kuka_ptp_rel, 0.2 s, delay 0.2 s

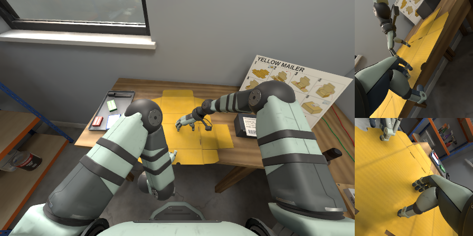R joints 110 3 10 77 -30 -27 -73, 528 -46 14, 2 1 -100, 3 100 1, 67, tips 12 -2 105, 18 79 106, 4 76 105, -10 80 102. L joints 103 -23 34 135 82 69 61, 351 26 -3, 22 -10 -97, -87 42 -25, 30, tips 13 -10 91, 13 -69 91, 5 -37 63, -9 -34 56. Torso joints 746. Base. Head 0 52. Camera 125 -1 623, 62 0 -78, 0 -100 0

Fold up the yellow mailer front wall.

R: PTP_REL {A1 -0.03, A2 0.05, A3 -0.02, A4 0.00, A5 -0.04, A6 0.01, A7 -0.05}
R: GRIP(52.5)
R: SET_thumb({thumb_x -0.4, thumb_y 3.4, thumb_z -0.3})
R: SET_index({index_x -0.3, index_y -1.4, index_z -0.2})
L: PTP_REL {A1 2.20, A2 2.72, A3 0.12, A4 -0.85, A5 -6.01, A6 -0.72, A7 -6.32}
L: GRIP(30.2)
